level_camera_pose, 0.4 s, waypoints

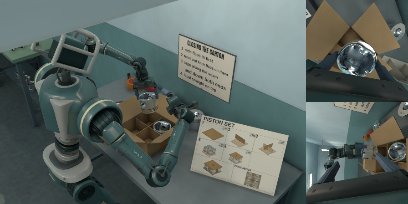R 63 881 1308, -34 20 92, 40 92 -5, 110. L -48 977 1486, 19 98 -6, 95 -19 -25, 105. Base. Camera 1228, -1 56 83, 100 2 0
R516720577466520592540592495110 L488744622519598494595481475105 B500500500

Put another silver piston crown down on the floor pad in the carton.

L488771624500600508600500500094
